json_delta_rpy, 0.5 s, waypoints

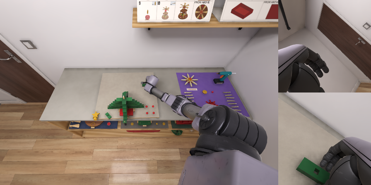R 440 -655 33, 5 2 -100, 50 -87 0, 36, tips 15 21 124, 23 72 125, 5 72 125, -11 40 66, -27 38 59. L 478 295 345, 69 8 -72, -73 12 -68, 42, tips 15 -18 124, 23 -76 125, 5 -75 125, -13 -76 122, -34 -76 109. Base. Head -60 58. Camera 194 -60 894, 27 -46 -84, -87 -50 0

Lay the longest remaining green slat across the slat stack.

{"right": {"position": {"x": -0.2, "y": 0.2, "z": -1.6}, "grip": 0.29, "thumb": {"thumb_x": 0.0, "thumb_y": 4.0, "thumb_z": 0.0}, "index": {"index_x": 0.0, "index_y": -4.0, "index_z": 0.0}, "middle": {"middle_x": 0.0, "middle_y": -4.3, "middle_z": -0.4}, "ring": {"ring_x": -0.3, "ring_y": 0.6, "ring_z": -0.5}, "little": {"little_x": -0.1, "little_y": 0.0, "little_z": 0.1}}, "left": {"position": {"x": -0.3, "y": 0.2, "z": -0.3}, "thumb": {"thumb_x": 0.1, "thumb_y": 0.1, "thumb_z": 0.0}, "index": {"index_x": -0.1, "index_y": 0.4, "index_z": 0.0}, "middle": {"middle_x": 0.0, "middle_y": 0.6, "middle_z": 0.2}, "ring": {"ring_x": -0.3, "ring_y": 0.2, "ring_z": 0.0}, "little": {"little_x": -0.2, "little_y": 0.2, "little_z": 0.0}}}
